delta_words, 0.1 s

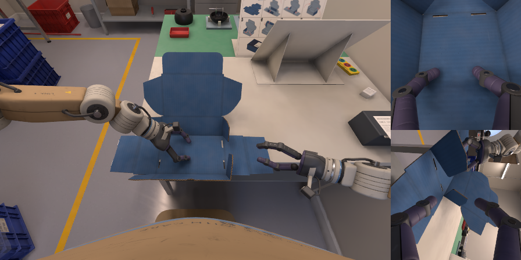R 200 448 214, -85 31 42, -29 -95 12, 58, tips 0 -38 146, 0 37 146. L -29 520 268, 65 76 -1, -1 0 -100, 50, tips 0 34 146, 0 -33 146. Base. Head 0 56. Camera 1338, 0 83 56, 100 0 0

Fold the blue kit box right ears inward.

R right 14 down 9 near 20 tipaway 1 cw 1 tipleft 3 open 1 L down 7 near 1 tipleft 1 open 5t500500500i500496502 B500500500 E501500
